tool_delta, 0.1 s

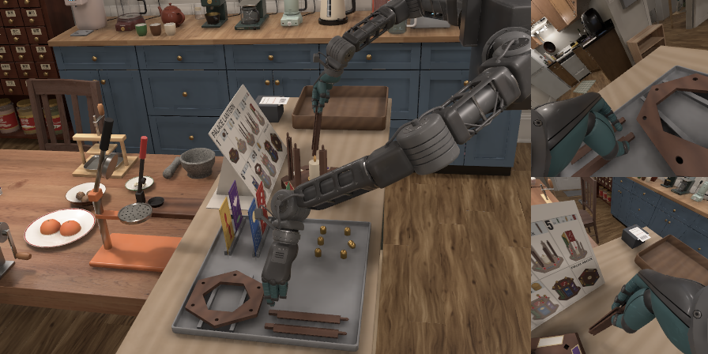R 125 792 1898, -17 89 -41, -29 36 89, 4, tips 14 35 124, 23 54 125, 6 54 125, -10 43 55. L -47 928 1097, -3 100 6, 31 -5 95, 11, tips 15 -29 124, 15 -65 125, 6 -43 74, -10 -40 66. Base. Camera 988, -4 48 88, 100 7 0

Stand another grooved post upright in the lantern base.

R499500503499500501496t499510497i500497499m500494497r500500500 L502492510505495490499t500500500i500500500m500500499r500500499 B500500500
